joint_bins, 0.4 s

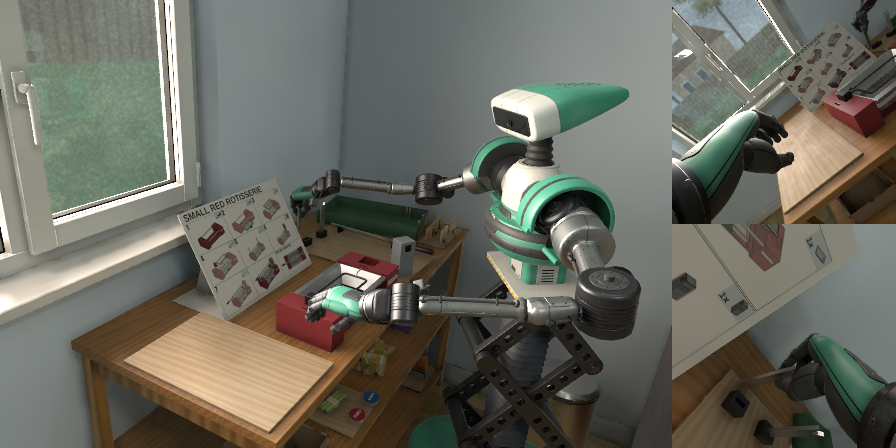R joints 49 45 -34 69 12 -62 33, 644 -509 133, 6 -40 -91, 90 -37 22, 0, tips 14 39 124, 17 54 125, 6 44 68, -10 40 61, -21 40 55. L joints 47 82 -52 98 132 -33 -57, 534 327 202, 31 -29 -90, -68 59 -43, 26, tips 15 -39 125, 21 -80 126, 4 -80 125, -12 -81 122, -28 -83 109. Torso joints 292. Base. Camera 569 1247 789, -3 -93 -37, -100 1 5

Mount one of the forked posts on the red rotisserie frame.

142 135 128 138 139 111 118 1 128 128 128 128 128 128 128 128 125 127 129 126 128 129 126 128 128 128 128 128 128 128 69 128 128 128 128 128 128 128 128 128 128 128 128 128 128 128 129 128 128 128
